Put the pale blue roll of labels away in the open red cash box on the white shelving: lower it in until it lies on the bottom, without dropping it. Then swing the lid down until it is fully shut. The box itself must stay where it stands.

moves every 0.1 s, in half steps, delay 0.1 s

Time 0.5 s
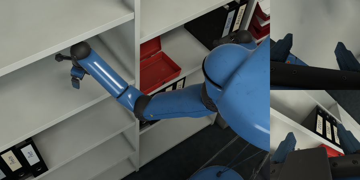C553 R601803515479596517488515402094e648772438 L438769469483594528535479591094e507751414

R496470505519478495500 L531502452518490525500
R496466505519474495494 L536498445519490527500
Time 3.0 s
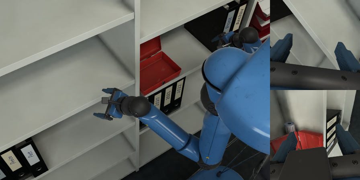C553 R596780521473582550555556438088e649777436 L459771436432556547531464588094e563777379

R500546500e502542496 L500548500e503542499
R500550500e504540495 L500550500e505540498
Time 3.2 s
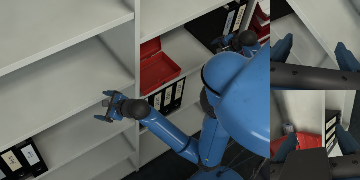C553 R596784521473582550555556438088e649780436 L459775436432556547531464588094e563780379

R501548498e502540494 L500548500e503540499
R501542498e500540500 L500542500e500540500
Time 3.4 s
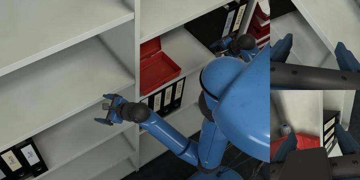C553 R596791521473582550555556438088e650787435 L459782436432556547531464588094e564786379

R500538500e499540502 L501538498e500540500
R499538502e499540502 L500538500e500540500
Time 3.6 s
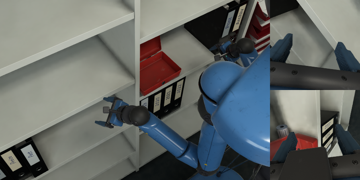C553 R596796521473582550555556438088e650791435 L459786436432556547531464588094e564791379

R500538500e499540502 L500538500e497540501
R500540500e500540500 L500540500e500540500
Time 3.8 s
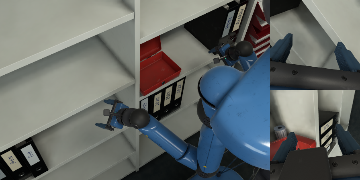C553 R596800521473582550555556438088e650796435 L459791436432556547531464588094e563795379

R500538500e499540502 L500538500e500540500
R500540500e500540500 L500540500e500540500
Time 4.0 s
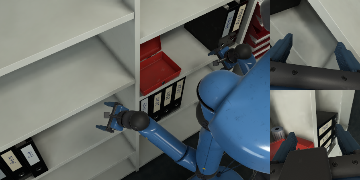C553 R596804521473582550555556438088e650798435 L459794436432556547531464588094e564798379

R500540500e500540500 L500540500e500540500
R500538500e499540502 L500538500e499540502
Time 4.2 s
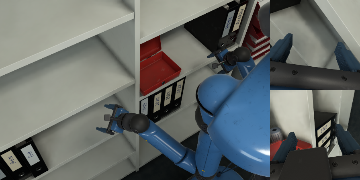C553 R596809521473582550555556438088e650805435 L459800436432556547531464588094e564804378

R500538500e500540500 L500540500e500540500
R500538500e500540500 L500538500e500540500
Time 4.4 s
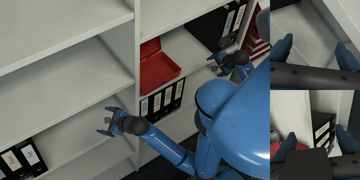C553 R596813521473582551555557438088e650809436 L459804436432556547531464588094e564809379

R501538498e499540502 L500536500e497540501
R500538500e499540502 L500538500e499540502
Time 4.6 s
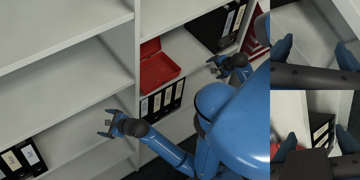C553 R596818521473582550555556438088e650813436 L459809436432556547531464588094e563813379

R500540500e500540500 L501542498e500540500
R500542500e500540500 L501542498e500540500
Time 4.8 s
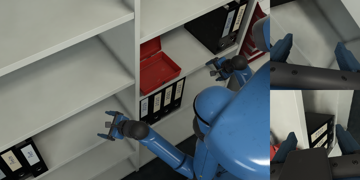C553 R596822521473582550555556438088e650818436 L459813436432556547531464588094e563818379

R500540500e500540500 L500540500e500542500
R500538500e499540502 L500538500e497540501
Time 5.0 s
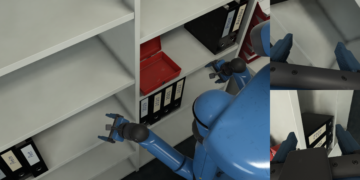C553 R596827521473582550555556438088e650823436 L459818436432556547531464588094e564822379

R500538500e499540502 L500538500e497540501
R500542500e500540500 L500540500e500540500
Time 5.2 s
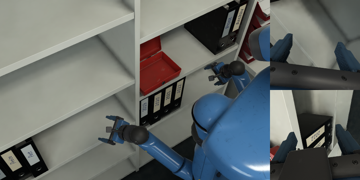C553 R596830521473582550555556438088e650825436 L459821436432556547531464588094e563825379

R500542500e500540500 L502540501e500540500
R501540498e500540500 L502540501e500540500
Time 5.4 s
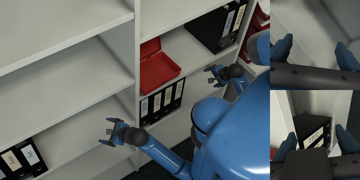C553 R596835521473582550555556438088e650829436 L459825436432556547531464588094e563829379

R501536498e499540502 L500538500e497540501
R500532500e496540505 L500534500e495540502
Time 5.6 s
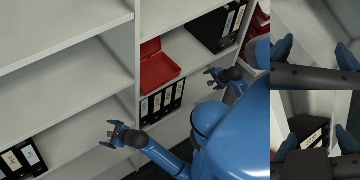C553 R596840521473582550555556438088e650836436 L459831436432556547531464588094e563836379

R499524502e494538508 L500524500e492538503
R500516500e496526505 L500516500e495526502
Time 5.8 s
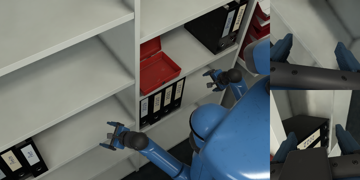C553 R596844521473582551555557438088e649840436 L459835436432556547531464588094e563840379

R501508498
hold
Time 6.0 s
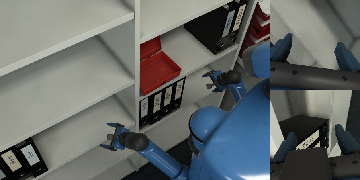C553 R596845521473582551555557438088e649842437 L459836436432556547531464588094e562842379

R502502501 L501502498
hold
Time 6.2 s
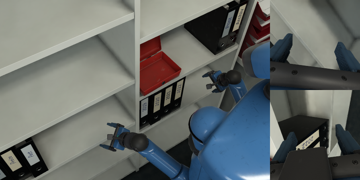C553 R596845521473582551554557438088e649842437 L459836436432556547531464588094e562841379

R500502500
hold
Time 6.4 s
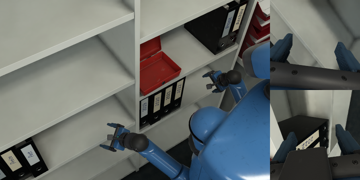C553 R596845521473582550555557438088e649842436 L459836436432556547531464588094e563841379

R497494501503496499500
R497486503506490496500
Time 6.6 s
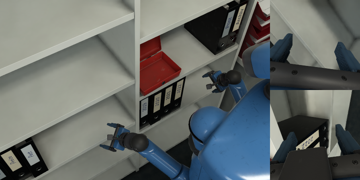C553 R596845522472582551555557439088e649842437 L459836436432556547531464588094e563841379

R492472508512482492500
R486458512518472488500
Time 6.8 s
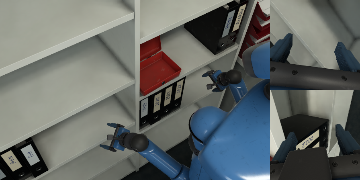C553 R595842522471580552561557445088e648842438 L459836436432556547531464588094e563841379

R481448516524464484500
R479444519527462481500
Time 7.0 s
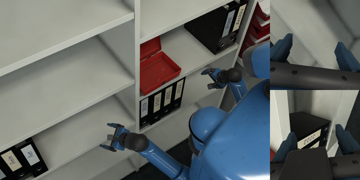C553 R594838523469578554568558455088e647842439 L459836436432556547531464588094e563841379

R476444522527460481500
R472446525526460478500
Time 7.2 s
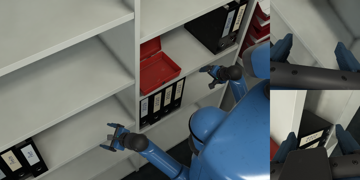C553 R591832526467575558578556473088e645842442 L459836436432556547531464588094e563841379

R471448529526460478500
R468452530526460478500
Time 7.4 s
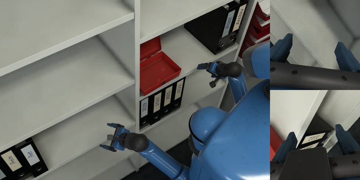C553 R588826529464571560586551491088e642841447 L459836436432556547531464588094e563841379

R465458533524460478500
R461462536524458478500
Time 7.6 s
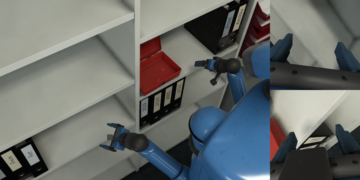C553 R583819533459568561590541514088e636840455 L459836436432556547531464588094e563841379

R460466540524458478500
R456472543522458479500
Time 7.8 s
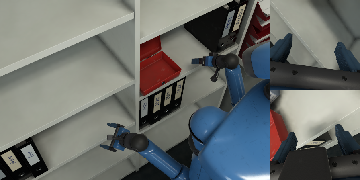C553 R579816538455567560589531532088e633839461 L459836436432556547531464588094e563841379

R453480546522458479500
R452486547521456481500
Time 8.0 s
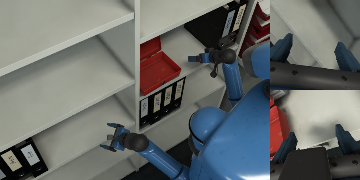C553 R575814541452566558586523545088e631838464 L459836436432556547531464588094e563841379

R450490547521456481500
R450492548521456481500
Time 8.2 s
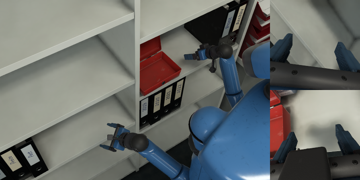C553 R568812548447565554576510564088e627834472 L459836436432556547531464588094e563841379

R450494548521456481500
R450498548521456481500
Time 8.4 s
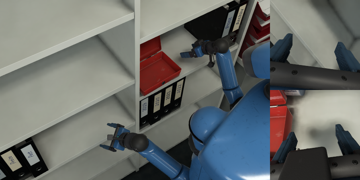C553 R562812554443565550565499576088e624831477 L459836436432556547531464588094e563841379

R450500548519454480500
R450502548517454481500
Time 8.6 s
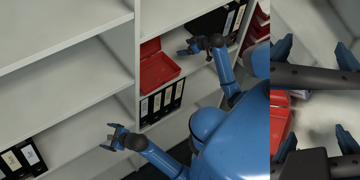C553 R556812559440567544550488586088e621827483 L459836436432556547531464588094e563841379

R450502547517454481500
R451504545517454481500
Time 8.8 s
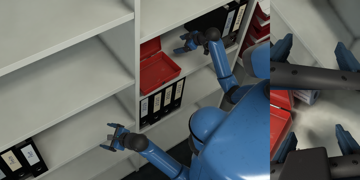C553 R551812565438569537532479592088e618823489 L459836436432556547531464588094e563841379

R452504543516454483500
R453504541515452485500
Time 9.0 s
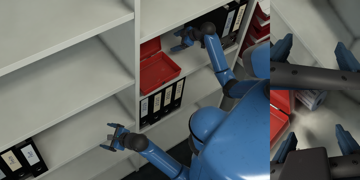C553 R547812568437570532518474595088e617820492 L459836436432556547531464588094e563841379

R452504537512452486500
R453504535512452488500
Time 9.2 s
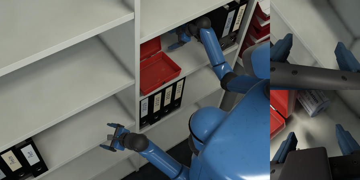C553 R540813574435573522494467594088e612810501 L459836436432556547531464588094e563841379

R457504530510452491500
R462502523507454494500
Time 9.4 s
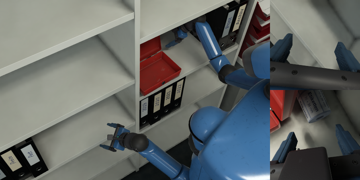C553 R536813577435575515480464591088e610806504 L459836436432556547531464588094e563841379

R472502515503466497500
R482500508503478499500
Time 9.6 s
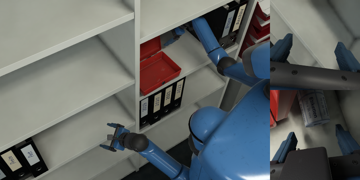C553 R532813579435576505464463586088e608797509 L459836436432556547531464588094e563841379

R492500503503488499500
hold
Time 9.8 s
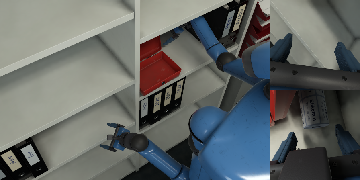C553 R530813580435576501458462582088e606791512 L459836436432556547531464588094e563841379

hold
hold
R494504498497500501500
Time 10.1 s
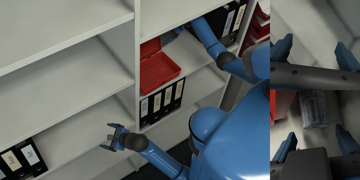C553 R531814580435576501458462582088e606791512 L459836436432556547531464588094e563841379

R488506497497500503500
R483510495497498507500
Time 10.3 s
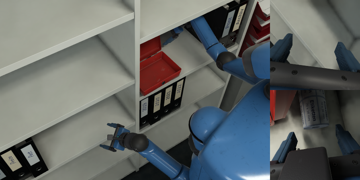C553 R530814579434576500458463583088e606791512 L459836436432556547531464588094e563841379

R476514495496496509500
R470518494495496511500
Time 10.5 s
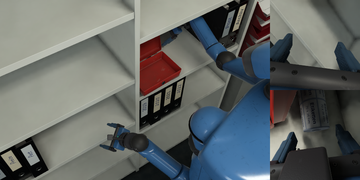C553 R528815579433574499458463583088e606791512 L459836436432556547531464588094e563841379

R468518493495496513500
R471520492493496512500
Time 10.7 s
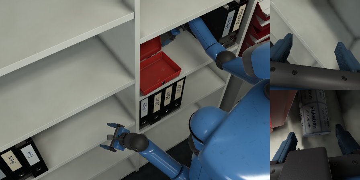C553 R524818578429570496458463583088e605789512 L459836436432556547531464588094e563841379

R474518494494496510500
R480510496497496507500
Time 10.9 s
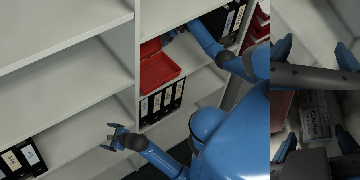C553 R521820577426567493458463583088e604786513 L459836436432556547531464588094e563841379

R488506497498498506500
R494502498
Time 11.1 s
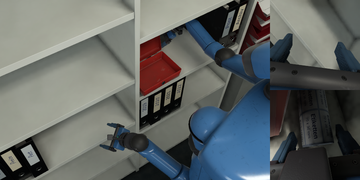C553 R519821577425565491458463583088e603785513 L459836436432556547531464588094e563841379

hold
hold
